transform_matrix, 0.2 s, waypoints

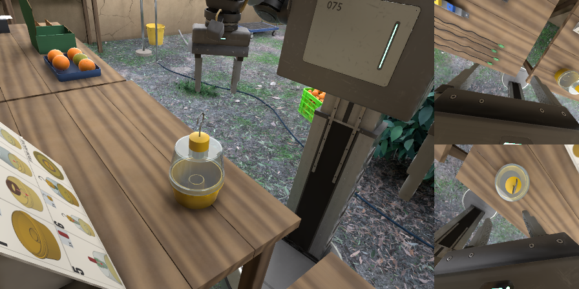R 407 -163 1088, 1 1 -100, 73 -69 0, 66. L 560 294 1159, 0 0 -100, 0 -100 0, 110. Base. Camera 864 226 1340, -65 -52 -56, -67 74 9
right matrix: 0.685 0.728 0.005 0.407 0.728 -0.685 0.005 -0.163 0.008 0.000 -1.000 1.088; gripper: 0.066
left matrix: 1.000 -0.001 -0.001 0.560 -0.001 -1.000 0.000 0.294 -0.001 0.000 -1.000 1.159; gripper: 0.110
base: 0.000 0.000 0.000

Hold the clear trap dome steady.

right matrix: 0.685 0.729 0.000 0.398 0.729 -0.685 0.005 -0.165 0.003 -0.003 -1.000 1.089
left matrix: 1.000 0.000 0.000 0.560 0.000 -1.000 -0.001 0.294 0.000 0.001 -1.000 1.159
